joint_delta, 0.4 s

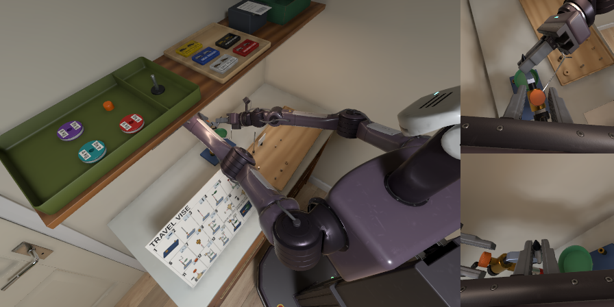R joints 67 5 -81 52 -11 -5 -63, 735 163 217, 64 68 -35, 29 -64 -71, 12. L joints 70 -1 40 37 -1 -109 80, 705 231 269, 2 -61 -79, -100 -3 0, 33. Torso joints 834. Base. Camera 15 390 988, 55 -20 -81, -41 -91 -5

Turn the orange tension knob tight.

R500502500502500501500488 L470482428561521503546500
